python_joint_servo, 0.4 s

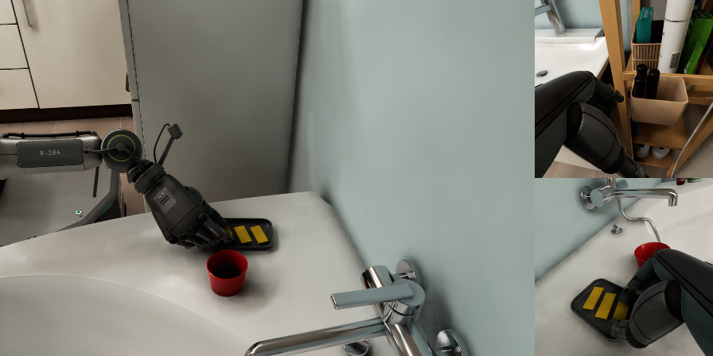R joints -9 37 97 -6 -49 114, 544 -618 21, 67 12 -73, 17 -98 0, 17, tips 18 30 148, 18 78 149, 8 52 80, -12 48 72, -25 48 65. L joints 18 69 100 24 -112 124, 552 760 339, 42 22 -88, 46 -89 0, 114, tips 18 13 147, 25 -124 148, 5 -124 149, -15 -125 145, -33 -123 122. Torso joints 561. Camera 444 -1317 670, 20 78 -59, 98 -21 5
right.servo_j([-0.150, 0.648, 1.694, -0.108, -0.862, 1.994])
right.gripper.move(0.017)
right.move_thumb(0.018, 0.030, 0.148)
right.move_index(0.018, 0.078, 0.149)
right.move_middle(0.008, 0.052, 0.080)
right.move_ring(-0.012, 0.048, 0.072)
right.move_little(-0.025, 0.048, 0.065)
left.servo_j([0.321, 1.196, 1.746, 0.415, -1.957, 2.166])
left.gripper.move(0.114)
left.move_thumb(0.018, 0.013, 0.147)
left.move_index(0.025, -0.124, 0.148)
left.move_middle(0.005, -0.124, 0.149)
left.move_ring(-0.015, -0.125, 0.145)
left.move_little(-0.033, -0.123, 0.122)
torso.move(0.561)

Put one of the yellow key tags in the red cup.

right.servo_j([-0.152, 0.660, 1.712, -0.097, -0.877, 1.995])
right.gripper.move(0.002)
right.move_thumb(0.018, 0.036, 0.147)
right.move_index(0.019, 0.072, 0.148)
right.move_middle(0.008, 0.053, 0.077)
right.move_ring(-0.012, 0.051, 0.069)
right.move_little(-0.025, 0.049, 0.062)
